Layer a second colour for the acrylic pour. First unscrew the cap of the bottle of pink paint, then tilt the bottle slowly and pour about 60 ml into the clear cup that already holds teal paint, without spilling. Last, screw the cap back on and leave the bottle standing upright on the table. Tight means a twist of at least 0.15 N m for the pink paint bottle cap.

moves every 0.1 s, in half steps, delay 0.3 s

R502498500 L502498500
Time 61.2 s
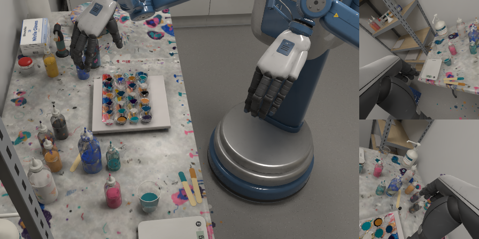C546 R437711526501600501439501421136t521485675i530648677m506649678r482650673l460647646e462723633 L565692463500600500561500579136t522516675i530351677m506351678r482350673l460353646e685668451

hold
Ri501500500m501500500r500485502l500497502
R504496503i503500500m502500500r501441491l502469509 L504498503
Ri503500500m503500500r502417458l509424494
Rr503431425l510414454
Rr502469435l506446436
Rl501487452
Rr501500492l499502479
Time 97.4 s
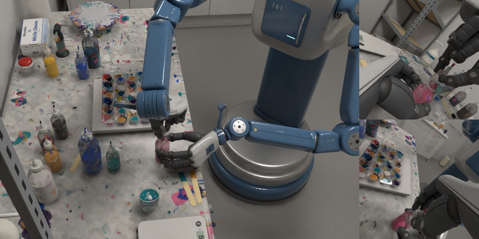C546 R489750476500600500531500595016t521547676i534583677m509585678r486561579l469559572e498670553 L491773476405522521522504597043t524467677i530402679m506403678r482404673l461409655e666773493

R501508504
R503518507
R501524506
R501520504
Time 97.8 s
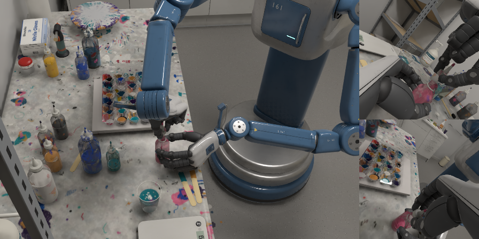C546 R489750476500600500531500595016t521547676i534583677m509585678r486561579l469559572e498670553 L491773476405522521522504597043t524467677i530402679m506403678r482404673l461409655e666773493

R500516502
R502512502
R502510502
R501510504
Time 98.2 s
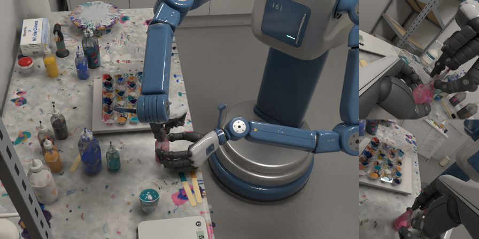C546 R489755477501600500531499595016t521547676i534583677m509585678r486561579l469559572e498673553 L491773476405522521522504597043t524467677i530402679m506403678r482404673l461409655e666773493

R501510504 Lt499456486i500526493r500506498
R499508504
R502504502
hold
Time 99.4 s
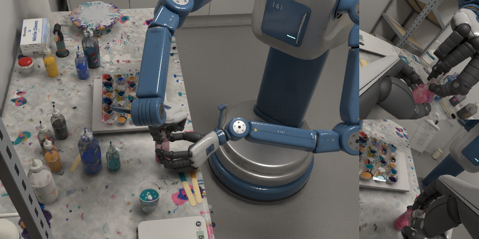C546 R490758477500600501548499588016t521547677i534583677m510585678r486561579l469559572e498676553 L491773476405522521522504597043t524467677i531402679m506403678r482404673l461409655e666773493

R497500504496610497500e412494595
R497502506494612497500
R497500504494612497500e413482622
R499500504494610497500
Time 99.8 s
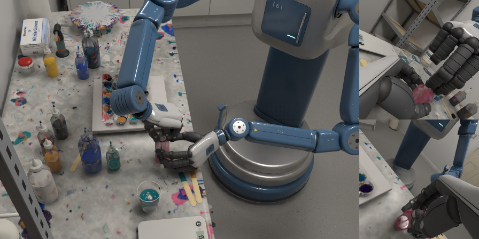C546 R489759477498600502592501539016t521547677i534583677m510585678r486561579l469559572e486676563 L491773476405522521522504597043t524467677i531402679m506403678r482404673l461409655e666773494

R499500504494604497500e440470609
R499500504494598497500e457456596
R501500504494588497500
R502500502494578499500e490436549
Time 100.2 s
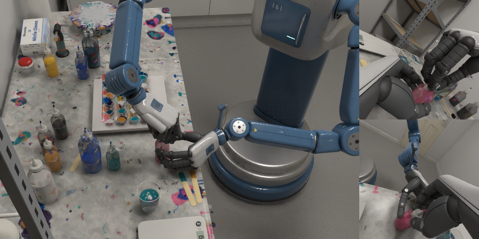C546 R490759477498600502593502464016t522547677i534583677m510585678r486561579l469559572e470671586 L491773476405522521522504597043t524467677i531402679m506403678r482404673l461409655e666774493

R502500502496572499500
R504500503496562499500e525408499
R504500503498544500500
R502500500498528502500
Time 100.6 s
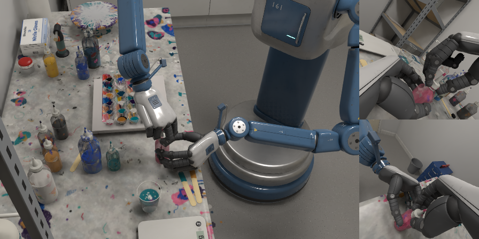C546 R489759478500600501557501418016t522547677i534583677m510585678r486561579l469559572e464659601 L491773476405522521522504597043t524467677i531402679m506403678r482404673l461409655e666773493

R502500500500522502500
R502500502500520502500
R502500502500522502500
R502500502500522502500e534460470
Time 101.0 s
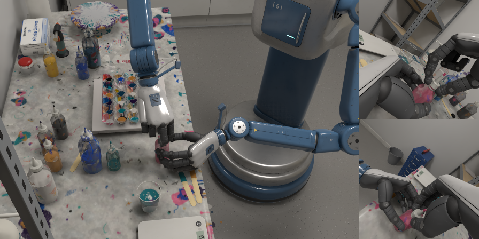C546 R490759478500600500530499405016t522547677i534583677m510585678r486561579l469559572e469643601 L491773476405522521522504597043t524467677i531402679m506403678r482404673l461409655e666773493

R502500502502522500500e523478476
R502500502502520500500e511494486
R502502502502520500500e506500491
R502502502500522502500e503502493
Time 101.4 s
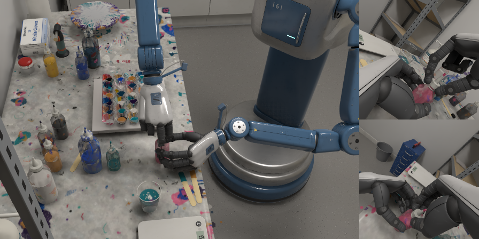C546 R490759478500600499515499401016t521547677i534583677m510585678r486561579l469559572e476632596 L491773477405522521522504597043t524467677i531402679m506403678r482404673l461409655e666773494

R502500502500526502500e504502491
R502500502500526502500e502504492
R504502503500526500500e493516495
R502502500500528500500e484528501
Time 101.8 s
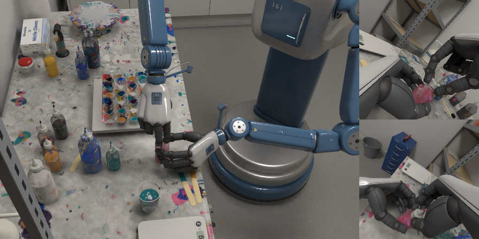C546 R490759478500600500499500400016t522547677i534583677m510585678r486561579l469559572e478629595 L491773477405522521522504597043t524467677i531402679m506403678r482404673l461409655e666773493

R502500500500528500500e479536504
R502500502500528500500e479538504
R502502500500526500500e482538500
R502500500500532500500e482544497
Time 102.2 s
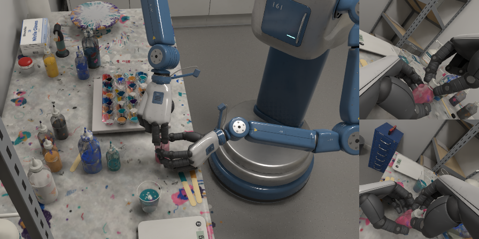C546 R490759478500600500480500402016t522547677i534583677m510585678r486561579l469559572e477630596 L491773477405522521522504597043t524467677i531402679m506403678r482404673l461409655e666773494

R502500500502552500500t505540483
R502502500502570500500
R504502499502582500500
R504502499502596500500e545512413
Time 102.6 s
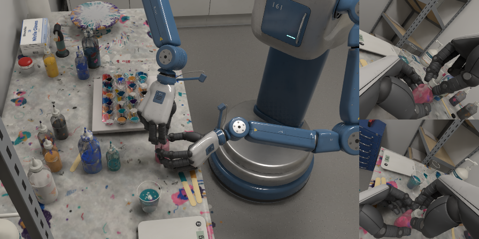C546 R490759478500600499459500409016t522547677i534583677m510585678r486561579l469559572e473637597 L491773477405522521522504597043t524467677i531402679m506403678r482404673l461409655e666773493

R502502498502600500500e549524408
R504500499502592502500e539544416
R502502500504578501500
R502502500504560501500
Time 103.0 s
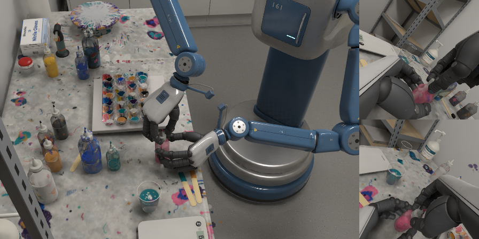C546 R490759477501600499414500450016t522547677i534583677m510585678r486561579l469559572e477640587 L491773477405522521522504597043t524467677i531402679m506403678r482404673l461409655e666773493

R502502500504548501500
R502502500502544500500e529520457
R502502500502544498500e522532459
R502500502502544498500e513550464
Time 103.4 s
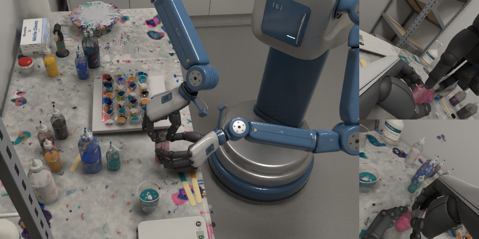C546 R490759477500600499400500498016t521547677i534583677m510585678r486561579l469559572e483646575 L491773476405522521522504597043t524467677i531402679m506403678r482404673l461409655e666773493

R500502502502546498500
R500502502502546498500
R502502502502546498500t510540484 Li498526492m500514496
R502500502500544498500
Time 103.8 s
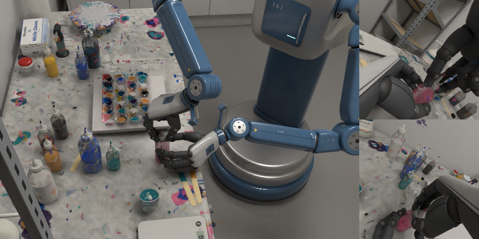C546 R490759477499600499404499529016t518547676i534583677m510587678r486561579l469559572e487652568 L491773477405522521522504597043t524467677i531402679m506403679r482404673l461409655e666773493

R502500502500544498500t514540484i496485494m497477489
R502500502500546498500
R502502502500540498500e521526474
R502502502500528498500t516540483e521512478
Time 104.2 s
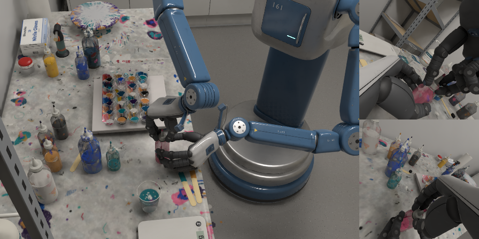C546 R490759477499600500418500557015t515548676i534582677m510587678r486561579l469559572e490658563 L491773477405522521523504597043t524467677i531402679m506403679r482404673l461409655e666773493

R504500503500520498500
R500498502500492500500t518540483m499476489e498510500 L500498502500500500500
R500498502
hold
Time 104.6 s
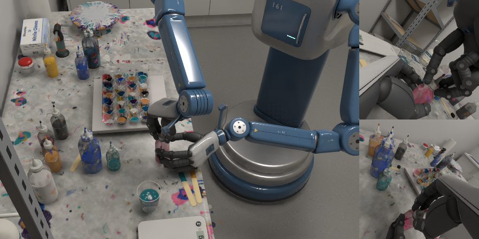C546 R489759477500600500434500575015t514548676i534582677m508587678r486561579l469559572e493661559 L491773477405522522523504597043t524467677i531402679m506402679r482404673l461409655e666773493

Rt518540483i496485494
R502498502
R502498502498494500500t510521494i498492497m500488495 Lt499477495i499514497m501508498r500503499
R502498502498478500500t499500500i501500500m500499500 L502498500t501500500i500500501m500501500r500501500
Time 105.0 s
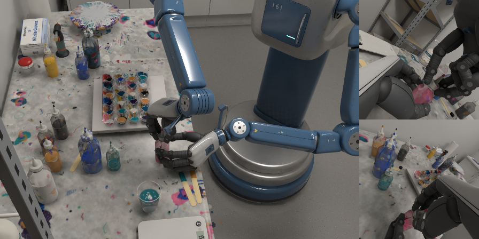C546 R489759477499600500430499571015t516548676i534582677m508587678r486561579l469559572e492661559 L491773477405522523524504597043t523467677i530402679m506402679r482403673l461409655e666772493

R502498502500476500500m500501500 Lt500501500i500499500m500499500r500499500l500499500
R502498502500486500500t500500499i500501500
Rt501500500m500501500 Lt499500499i500499499m500499499r500499500l500498500
Rt501500500i499501500m500501500 L500498502m500499500r500498500l500498500
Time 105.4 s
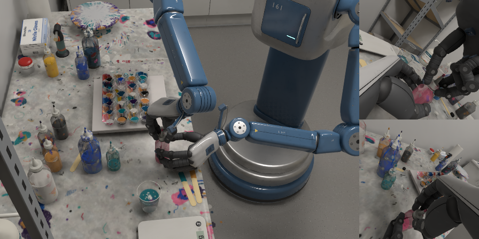C546 R489759477499600500423500564018t515546676i534583677m508588678r486561579l469559572e491660561 L491773477405522522524504597046t523469677i530401680m506401680r482403673l461409655e666772492

R499494504t501496500i500505500m500505500r500500501l500500501 Lt500504500i500495500m500495500r500495500l500494500
R499486504t504492500i500511500m501509499r500499502l500499502 Lt499506500i500493499m500494499r500493500l500488500
R501470504t505489500i500515500m501511499r500497509l501497508 L506496501t499507500i500492499m500492499r501491499l500483500
R501454504t504489500i500513501m501510500r500498506l501498505 L512494500t499507500i500492499m500492499r501490499l500485500
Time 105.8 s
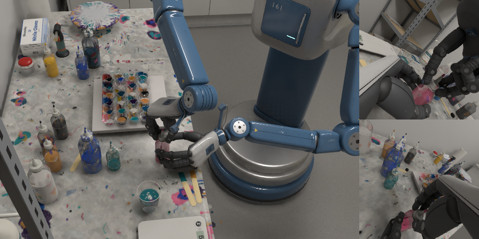C546 R490759477499600500421500561021t515545676i534585677m508590678r486561579l469559572e491659562 L491773477405522522523504597049t523470676i530399679m506400679r482401673l461406655e666773493

R502438511t502490500i500511500m500509500r500496506l501498507e503468507 L527494497t499508500i500492500m500491500r500490500l500487500
R504426519t501490500i500509500m500509500r500498505l501499506e499458516 L540490494t499509500i500491500m500490500r500490500l500490500
R505420525t501492500i500507500m500507500e496458520 L555480490t500509500i500491500m500490500r500490500l501493500
R504424529m500503500r500500503e491466523 L564466486t500506500l501496500
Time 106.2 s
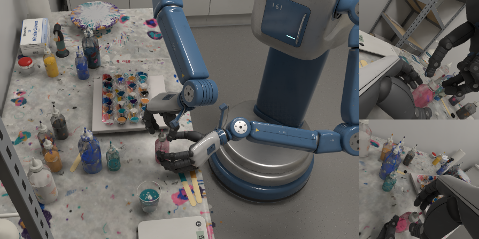C546 R489753477499600500421500561048t520532676i534601678m509602678r486558587l469557578e490657563 L492772476405522522523504597067t522478677i530389678m506390678r482389672l461388655e667773493

R503438527r500501502e497468518 L566456486r500497500l500496500
R502456521r500501502e504470511 L564450486
R502474513e508480502 L551452490
Re507494497 L536460493
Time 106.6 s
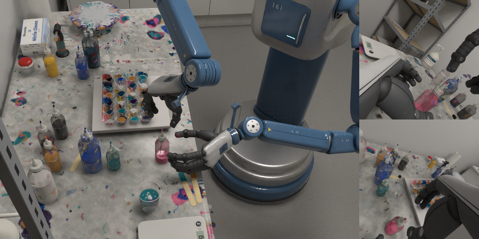C546 R490737482499600499421500561065t521524676i534609678m509610678r486556592l469555584e489647568 L504768474405522521522504597087t521488677i530379678m506379678r482378673l461378655e677770490

R499498504 L519474498
L508488500
hold
hold
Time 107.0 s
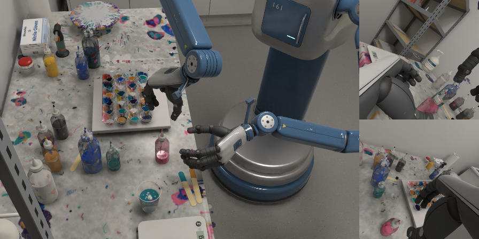C546 R490733484499600500421500561065t521523676i534609678m509610678r486557593l470556584e489641571 L514760471405522521522504597088t521488677i530379678m506378678r482378673l461375655e688764485

hold
hold
hold
L500500502
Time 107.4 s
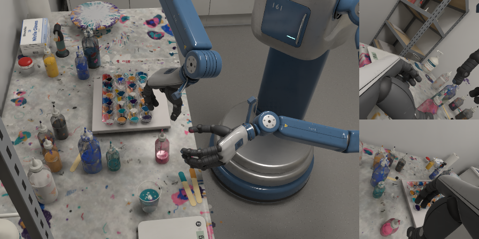C546 R490733484500600500421500561065t521523676i534609678m509610678r486557593l470556584e489641571 L514759471405522522523504597088t521488677i530379678m506378678r482378673l461375655e689763484

hold
hold
hold
hold
